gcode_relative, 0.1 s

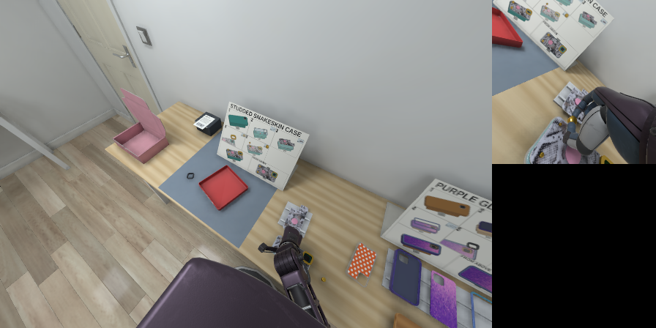R 337 15 61, 7 6 -100, 99 10 7, 3, tips 15 27 90, 15 49 92, 6 38 53, -9 36 47, -18 35 43. Base. Camera 110 41 771, 49 34 -80, 56 -83 0

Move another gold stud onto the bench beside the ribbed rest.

G91 G1 X12.8 Y-17.5 Z0.8 A0.0 B0.0 C0.0 S0.0
M100 (index) 0.0 1.5 0.9
